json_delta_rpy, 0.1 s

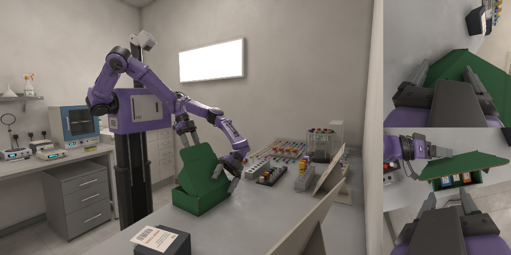R 447 46 1033, 45 3 -89, 7 -100 0, 60. L 619 58 888, 10 -79 -61, -40 -59 70, 87. Base. Camera 1171 -607 1262, -74 66 -14, 67 74 -4

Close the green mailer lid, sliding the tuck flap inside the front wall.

{"right": {"position": {"x": -0.3, "y": -0.6, "z": 0.4}}}
